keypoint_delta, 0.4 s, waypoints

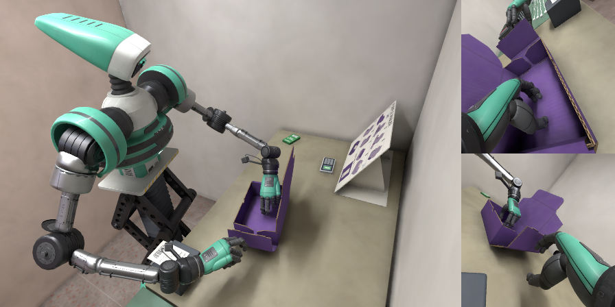R -58 719 515, 53 79 30, 68 -61 42, 54, tips 15 13 124, 24 81 125, 6 82 125, -10 40 66, -22 39 60. L 67 775 770, 2 100 0, 20 0 98, 40, tips 15 -19 124, 24 -75 125, 6 -74 125, -10 -40 66, -21 -39 60. Base. Camera 792, -6 55 83, 99 10 0

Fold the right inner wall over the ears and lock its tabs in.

R525508547500501501504494505t500500500i500500500l500500500 L499510502499501504497501495t501501501i500497500m500500500r500500500l500500500 B500500500
